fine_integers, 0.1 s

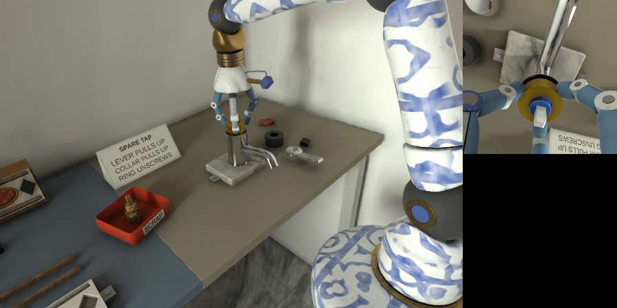R 519 20 134, 1 -1 -100, 22 98 -1, 42, tips 0 -28 146, 24 14 146, -27 16 146. Base. Camera -7 458 473, 67 -52 -53, -66 -75 -9
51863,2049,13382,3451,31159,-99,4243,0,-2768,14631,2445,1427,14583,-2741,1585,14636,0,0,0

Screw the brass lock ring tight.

51814,2082,13356,10496,29524,4,2781,0,-919,13881,302,202,13558,-388,75,13522,-19,-15,-2
